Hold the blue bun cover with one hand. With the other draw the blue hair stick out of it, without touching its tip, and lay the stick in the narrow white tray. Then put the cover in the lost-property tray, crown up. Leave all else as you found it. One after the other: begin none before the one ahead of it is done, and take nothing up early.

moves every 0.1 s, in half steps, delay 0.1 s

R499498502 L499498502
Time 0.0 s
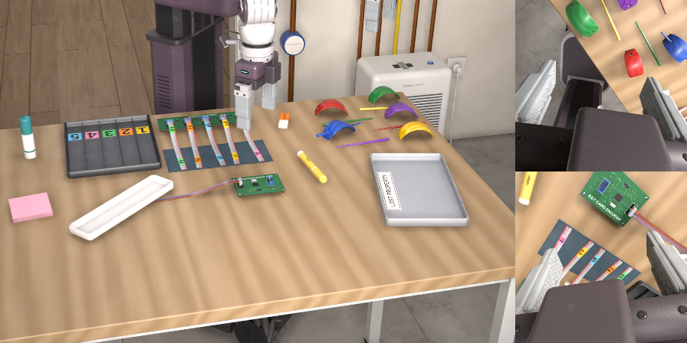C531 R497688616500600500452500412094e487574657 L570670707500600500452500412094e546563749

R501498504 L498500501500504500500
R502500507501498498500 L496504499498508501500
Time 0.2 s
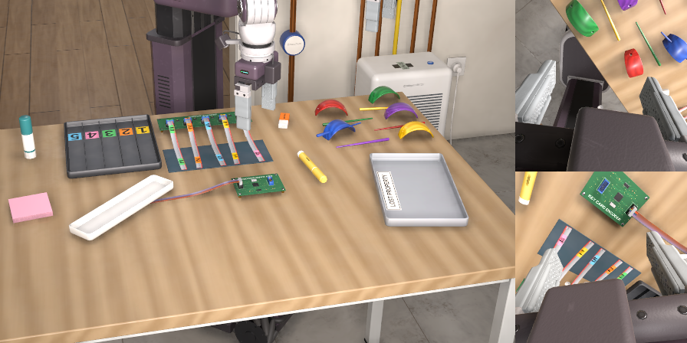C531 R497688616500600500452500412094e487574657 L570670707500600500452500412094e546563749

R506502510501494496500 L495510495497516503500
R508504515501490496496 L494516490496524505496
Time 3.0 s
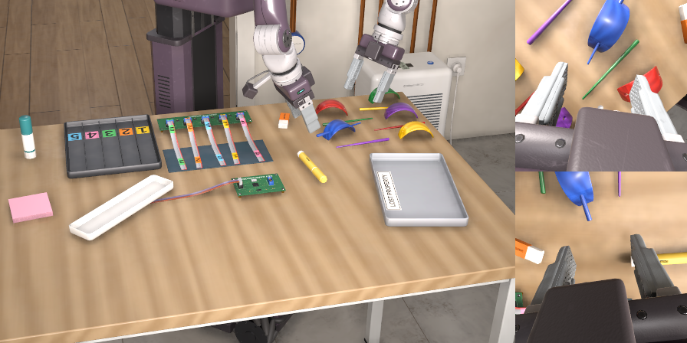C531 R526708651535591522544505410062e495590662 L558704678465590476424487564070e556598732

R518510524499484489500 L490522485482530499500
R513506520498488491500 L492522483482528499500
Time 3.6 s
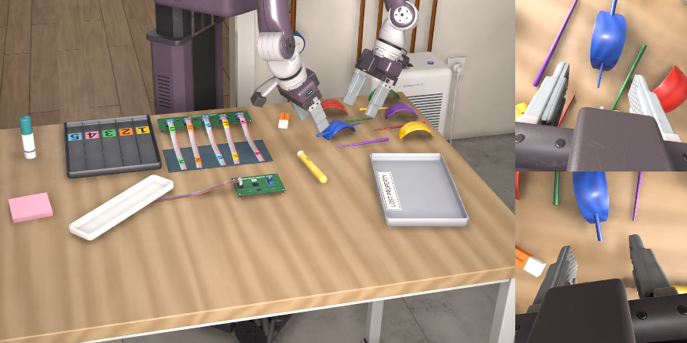C531 R530711656539588526555500416059e496595664 L556711673459587473444500583067e557608730

hold
R499498502
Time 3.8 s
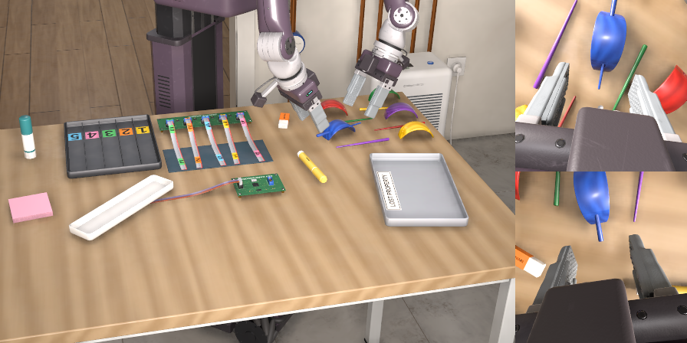C531 R530711656539588526555500416059e496595664 L556711673459587473445500583067e557609730

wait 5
R498496506 L499496504
L498496506
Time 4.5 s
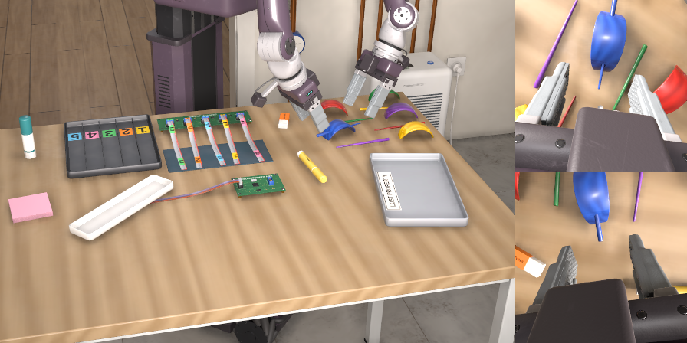C531 R530711656539588526555500416059e496595664 L556711673459587473444500583067e557609730

hold
hold
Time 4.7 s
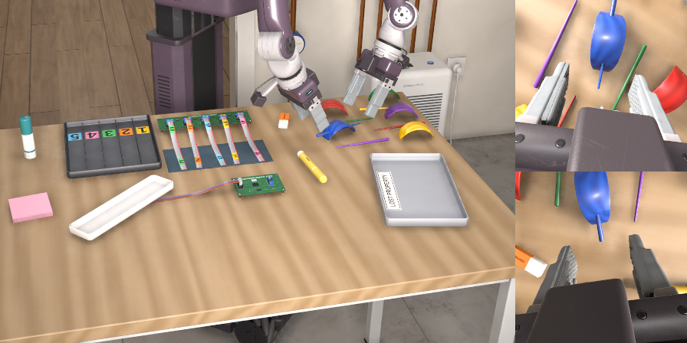C531 R530710657539588526555500416059e496594664 L555710674459587473444500583067e557608730

hold
L489504495
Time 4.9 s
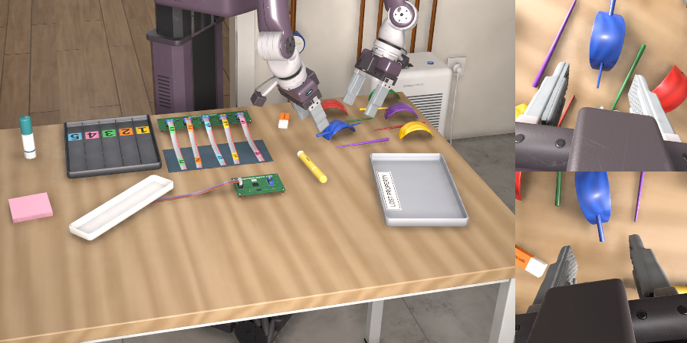C531 R530710657539588526555500416059e496594664 L555710674459587473444500583067e557608730

L475508487498502499494
L462514481
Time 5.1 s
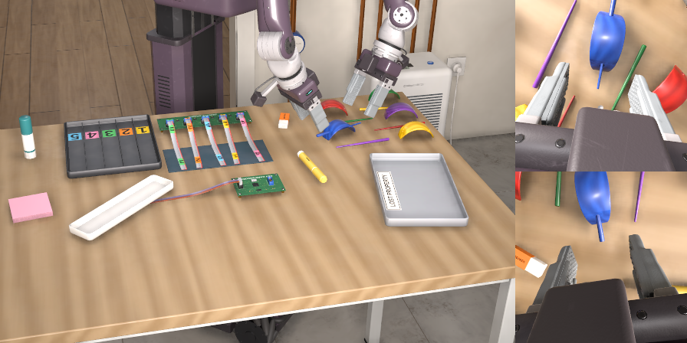C531 R530710657539588526555500416059e496594664 L555711673459587473444500583067e557609729

L455520477500502500493
L462524479
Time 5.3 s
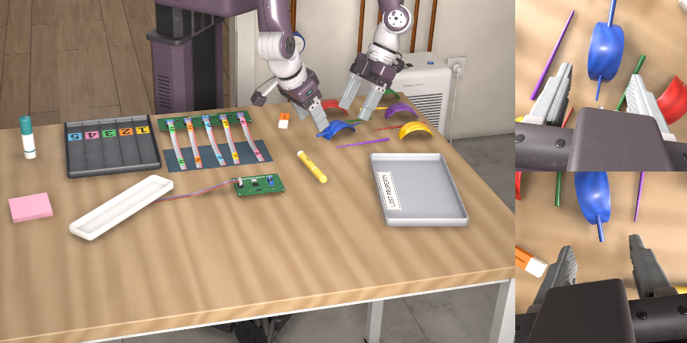C531 R530710657539588526555500416059e496594664 L551712671459587472445500584061e554610728

R499498502 L473524486
L481522493498500501500
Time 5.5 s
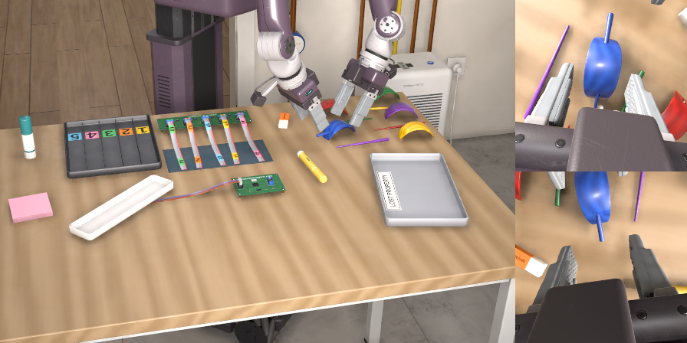C531 R530710657539588526555500416059e496594664 L547715668458587473446500584059e552613726

L487520496
L492512498
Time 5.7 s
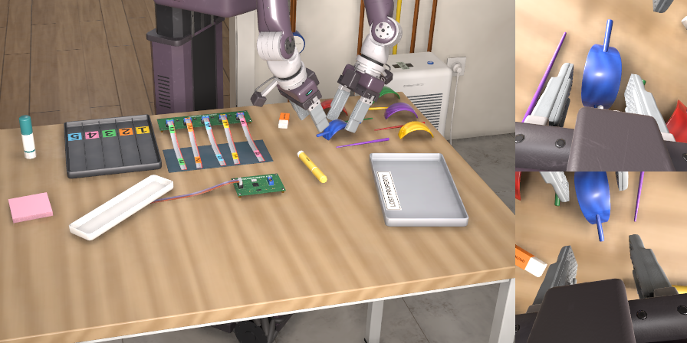C531 R530710657539588526555500416059e496594664 L545718667458587473446500584059e551616725

L496504501500500500497
hold
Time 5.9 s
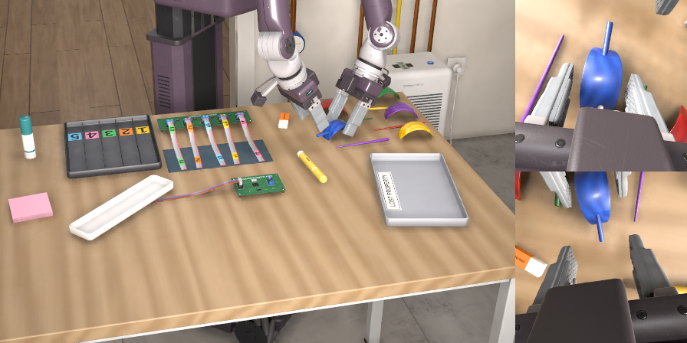C531 R530710657539588526555500416059e496594664 L544720667458586473446500584059e550618725

L499496502500500500476
hold
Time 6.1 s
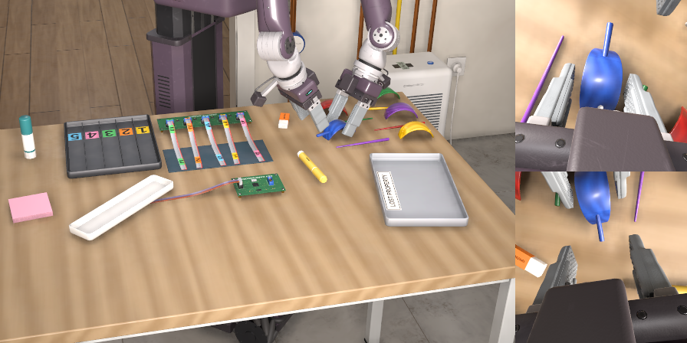C531 R530710657539588526555500416059e496594664 L544720666458586473446500584056e550618725

hold
hold
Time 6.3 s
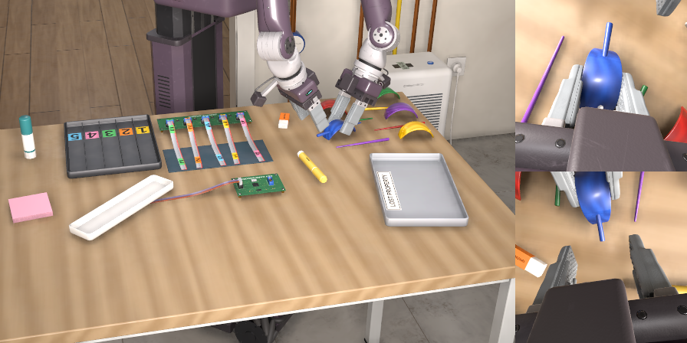C531 R530710657539588526555500416059e496594664 L544720666458586473446500584039e550618725

hold
L499498504498500499490
hold
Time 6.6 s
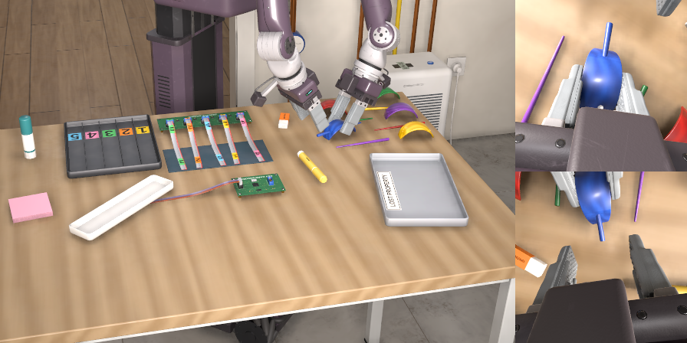C531 R530710657539588526555500416059e496594664 L544719666458586473446500584039e550618725

hold
hold
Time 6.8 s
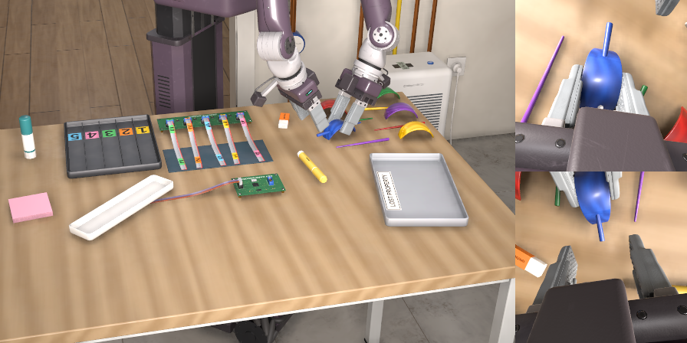C531 R530710657539588526555500416059e496594664 L544719666458586472446500584039e550618725

R503506505501498498491
R508516508499498498476 L499498502
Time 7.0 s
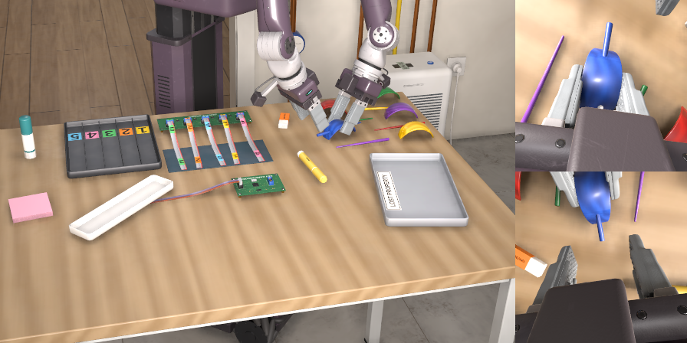C531 R530710657539588526555500416059e496594664 L544719666458586472446500584039e550618725

R513526512
R517530513498498499492
